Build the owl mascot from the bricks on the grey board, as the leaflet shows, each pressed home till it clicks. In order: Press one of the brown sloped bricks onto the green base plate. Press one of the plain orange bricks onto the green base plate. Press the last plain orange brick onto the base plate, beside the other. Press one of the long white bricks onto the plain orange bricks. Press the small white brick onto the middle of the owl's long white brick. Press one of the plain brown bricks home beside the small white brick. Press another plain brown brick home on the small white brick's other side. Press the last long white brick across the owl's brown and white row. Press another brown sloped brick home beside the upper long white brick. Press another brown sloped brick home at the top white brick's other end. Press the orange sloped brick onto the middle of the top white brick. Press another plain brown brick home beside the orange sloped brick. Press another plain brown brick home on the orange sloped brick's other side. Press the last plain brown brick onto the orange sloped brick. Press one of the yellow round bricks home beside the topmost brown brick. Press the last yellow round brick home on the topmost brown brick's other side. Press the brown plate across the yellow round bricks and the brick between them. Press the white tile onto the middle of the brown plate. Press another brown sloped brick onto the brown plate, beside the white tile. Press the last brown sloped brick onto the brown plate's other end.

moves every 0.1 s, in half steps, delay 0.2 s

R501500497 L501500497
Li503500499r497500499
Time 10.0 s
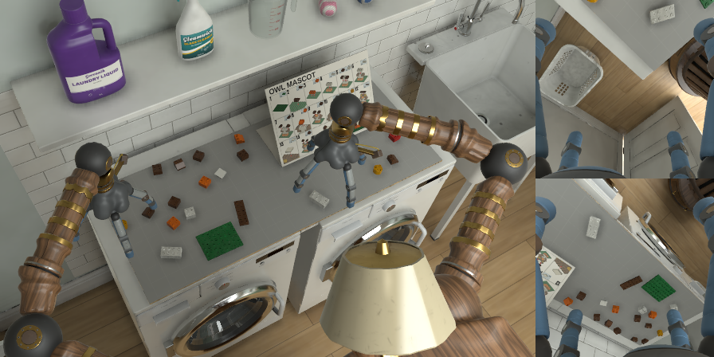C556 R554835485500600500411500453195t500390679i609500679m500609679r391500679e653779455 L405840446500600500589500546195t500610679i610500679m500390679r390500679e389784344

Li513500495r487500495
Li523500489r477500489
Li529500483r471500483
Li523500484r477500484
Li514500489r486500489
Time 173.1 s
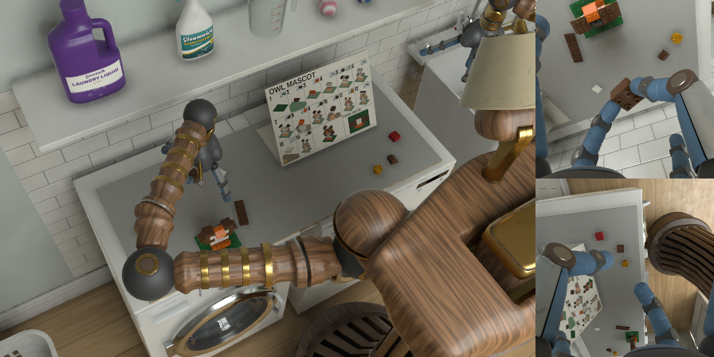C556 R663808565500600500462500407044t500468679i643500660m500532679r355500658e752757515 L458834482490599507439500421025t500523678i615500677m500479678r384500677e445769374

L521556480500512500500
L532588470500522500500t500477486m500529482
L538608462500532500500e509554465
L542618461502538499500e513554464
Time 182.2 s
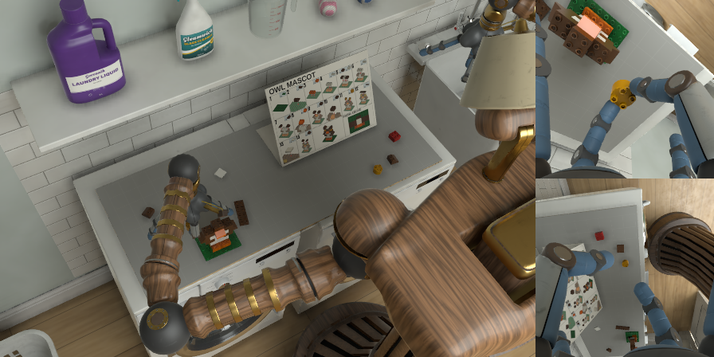C556 R663807566500600500462500407044t500468679i643500660m500532679r355500658e752756515 L459868463499600500540501408025t500522678i624500674m500478678r384500677e451797360

L503562501501496497500
L501544497
L501522496
hold
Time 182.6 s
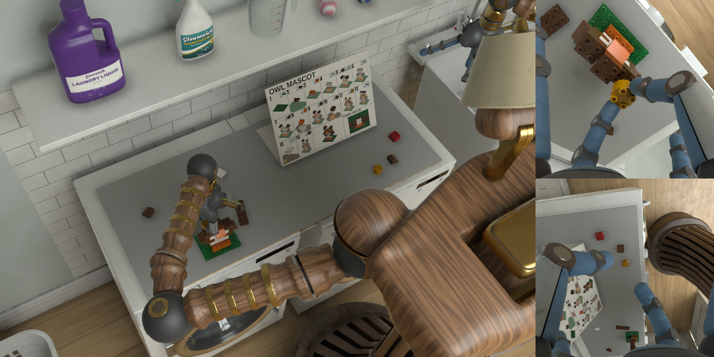C556 R663807565500600500462500407044t500468679i643500660m500532679r355500658e752756515 L464879466500600499546500411025t500522678i624500674m500478678r384500677e452804363

hold
hold
L502504499
L504508499499500498500
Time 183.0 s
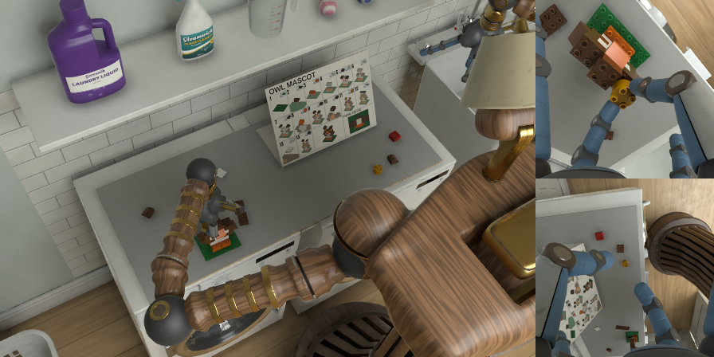C556 R663807565500600500462500407044t500468679i643500660m500532679r355500658e752757515 L464881466500600500546500411025t500522678i624500674m500478678r384500677e453804363

L503508497
L501508497
L501506497
L501506497
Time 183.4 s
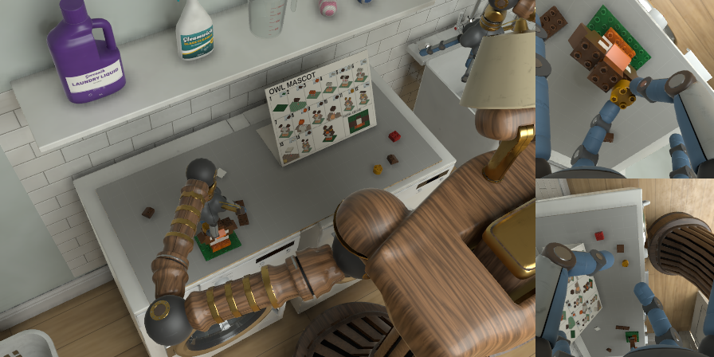C556 R663807565500600500462500407044t500468679i643500660m500532679r355500658e752757515 L465882466501600499546499411025t500522678i624500674m500478678r384500677e453805363

L501508497
L499512498
L499518498
L501524497
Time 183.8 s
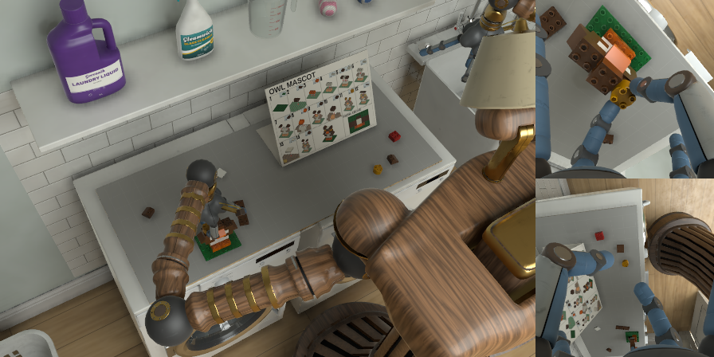C556 R663807565500600500462500407044t500468679i643500660m500532679r355500658e752756515 L465883466501600499546499411024t500522678i624500674m500478678r384500677e453806363

L501520497
hold
hold
L502508499t500489494i503500498m500518491
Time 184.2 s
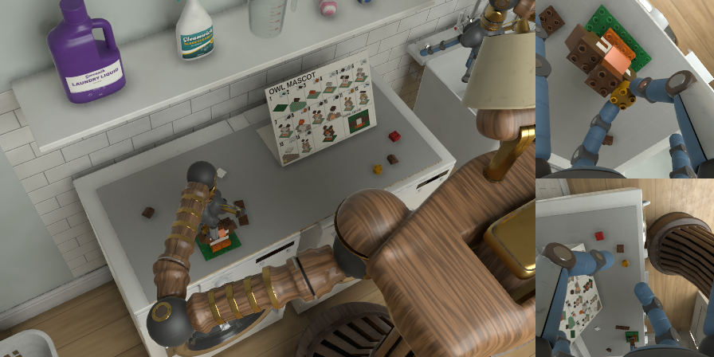C556 R663808565500600500462500407044t500468679i643500660m500532679r355500658e752757515 L465884466501600500546499411024t500522678i624500674m500478678r384500677e453806363

L502500499t500499500i501500500m500501500
L501500497t500501500m500499500
L501500497t500501500m500498500
L501496497t500501499m500498499
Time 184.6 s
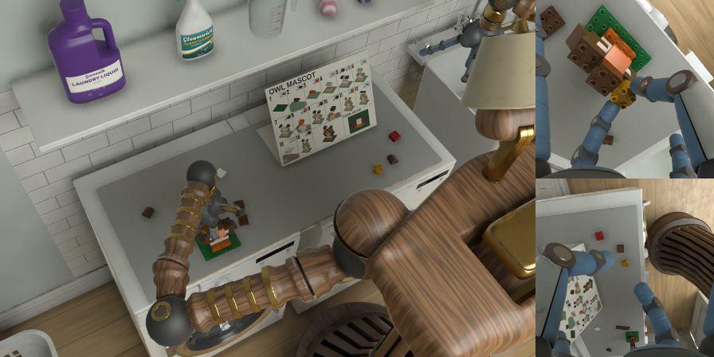C556 R663808566500600500462500407044t500468679i643500660m500532679r355500658e752757515 L465884466501600499546499411028t500524679i624500674m500476679r384500677e453806363

L502490499t500502499m500497499r498500499
L502472499t500507500i510500493m500493500r485500492e493480504
L509454503i513500491r480500488e488470508
L545454521i516500488r479500487e486480532
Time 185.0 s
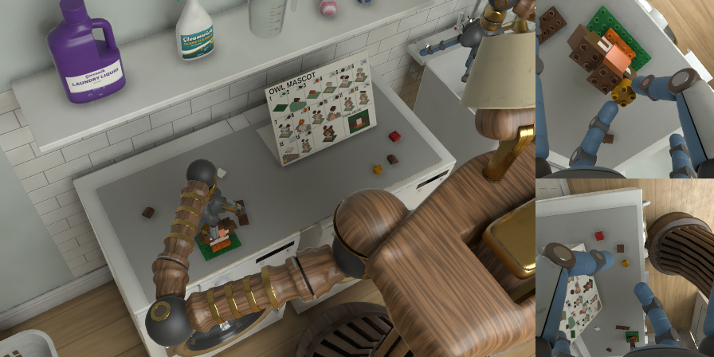C556 R663807565500600500462500407044t500468679i643500660m500532679r355500658e752756515 L465880466501600499546499411034t500527678i626500673m500473678r381500676e453804363

L584468542500502500500i513500490r484500489e485498562
L603484554500504500500i509500492r489500491e486508585
L608496557499504498500r493500494
L610502556499504498500i502500498
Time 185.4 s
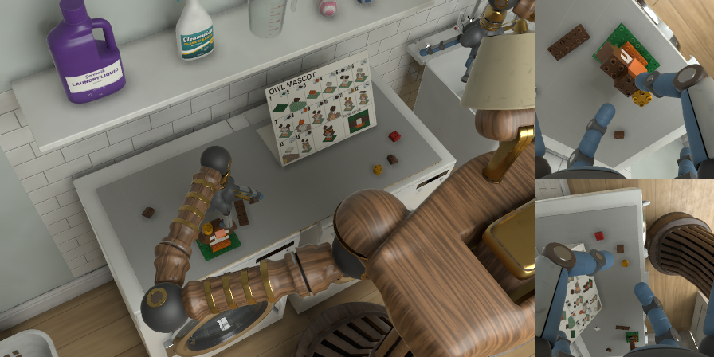C556 R663807565500600500462500407044t500468679i643500660m500532679r355500658e752756515 L480873474500600500545499411044t500531678i644500659m500468679r357500661e450803374

L609502554500506500500i505500496r495500496
L610504556500506500500i505500496e506518612
L610506556502506499500r497500497e513516614
L608506557502506499500e521518613
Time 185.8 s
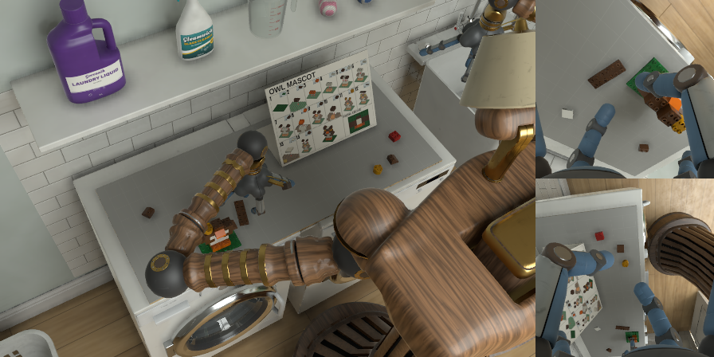C556 R663807565500600500462500407044t500468679i643500660m500532679r355500658e752756515 L504873486500600499542499409044t500531678i645500658m500468679r355500658e450808398

L607506555502506499500e530520614
L607506555502506499500e536520614
L607508555502506499500e541518611
L607508555501508497500i502500498e550514610
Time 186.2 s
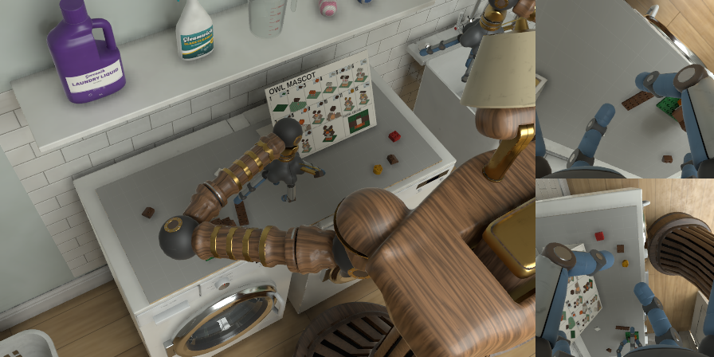C556 R663808566500600500462500407044t500468679i643500660m500532679r355500658e752756515 L527874499500600499538499408044t500531678i645500659m500468679r354500657e457812424

L607508555501508497500e557512607
L607510555502506499500e564512603
L606512553502506499500e568510597
L606514553502506499500e574508593
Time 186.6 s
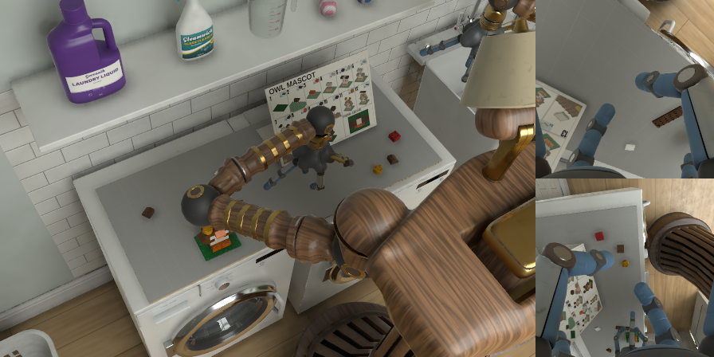C556 R663808566500600500462500407044t500468679i643500660m500532679r355500658e752756515 L551876511500600499533499406044t500531678i644500659m500468679r354500657e470814448

L605516555504506499500e578506588
L605518555504506499500e582504580
L604520554504506499500e586504574
L603524554502506499500e591504569
